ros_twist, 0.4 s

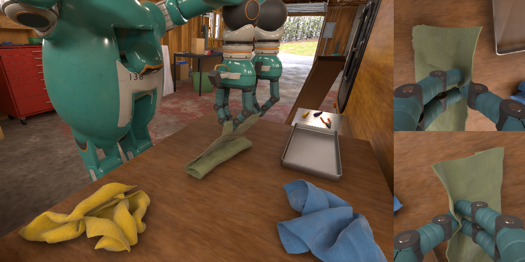R 484 -67 949, 3 0 -100, -98 18 -3, 0, tips 0 -5 146, 12 3 147, -12 3 147. L 510 65 953, 4 0 -100, 98 -18 4, 0, tips 0 6 146, 12 -4 147, -12 -3 147. Base. Camera 655 -511 1138, -47 78 -41, 85 53 3

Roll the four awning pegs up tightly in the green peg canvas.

right_twist: {linear: {x: 0.046, y: -0.008, z: -0.047}, angular: {x: 0.00, y: -0.07, z: 0.00}}
right_gripper: {position: 0.000}
right_thumb: {thumb_x: 0.000, thumb_y: 0.000, thumb_z: 0.000}
right_index: {index_x: 0.000, index_y: 0.000, index_z: 0.000}
right_middle: {middle_x: 0.000, middle_y: 0.000, middle_z: 0.000}
left_twist: {linear: {x: 0.049, y: -0.009, z: -0.049}, angular: {x: 0.00, y: -0.06, z: 0.02}}
left_gripper: {position: 0.000}
left_thumb: {thumb_x: 0.000, thumb_y: 0.000, thumb_z: 0.000}
left_index: {index_x: 0.000, index_y: 0.000, index_z: 0.000}
left_middle: {middle_x: 0.000, middle_y: 0.000, middle_z: 0.000}
cmd_vel: {linear: {x: 0.000, y: 0.000}, angular: {z: 0.000}}
